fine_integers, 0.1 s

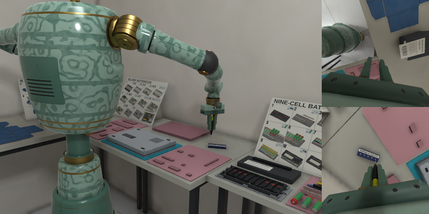R 449 -460 103, 0 -1 -100, -73 68 -1, 14. L 264 386 199, 1 0 -100, 76 64 1, 22. Base. Camera -842 -786 506, 88 42 -22, 43 -90 1
44897,-45959,10295,-12479,28820,-107,1376,26441,38642,19921,13212,28439,63,2221,0,0,0

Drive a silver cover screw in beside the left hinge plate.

44934,-45960,10642,-12469,28826,-103,44,26441,38668,19912,13211,28438,61,2221,0,3,0
